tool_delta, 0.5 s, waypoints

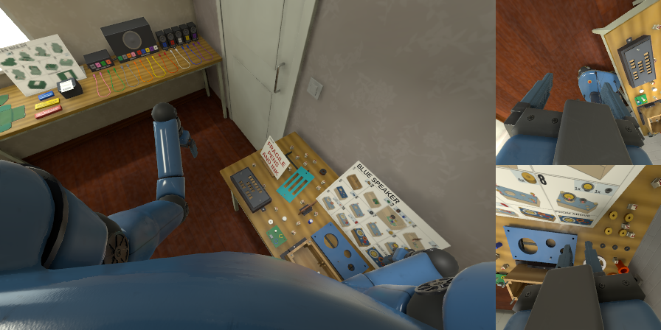R 549 839 58, 4 100 6, 77 1 -64, 26. L -278 700 480, 0 100 0, 98 0 -17, 94. Base. Camera 1755, 0 86 51, 100 0 0

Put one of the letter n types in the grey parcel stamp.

R481641569498501517501 L500500500 B500500500
